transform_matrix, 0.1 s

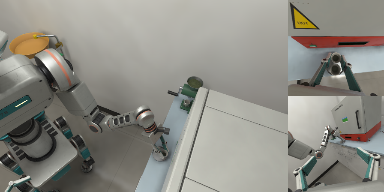R 466 -87 204, 21 96 -17, 96 -24 -15, 144. L 669 445 40, 55 6 -84, 10 -99 0, 34. Camera 839 61 1024, -40 47 -79, 72 69 4
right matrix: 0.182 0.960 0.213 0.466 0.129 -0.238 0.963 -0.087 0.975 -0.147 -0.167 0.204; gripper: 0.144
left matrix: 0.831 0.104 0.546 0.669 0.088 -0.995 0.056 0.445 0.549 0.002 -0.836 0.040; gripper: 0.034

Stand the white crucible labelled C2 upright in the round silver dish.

right matrix: 0.181 0.960 0.213 0.466 0.129 -0.238 0.963 -0.087 0.975 -0.147 -0.167 0.204
left matrix: 0.830 0.106 0.548 0.669 0.088 -0.994 0.059 0.445 0.551 -0.001 -0.834 0.033; gripper: 0.030
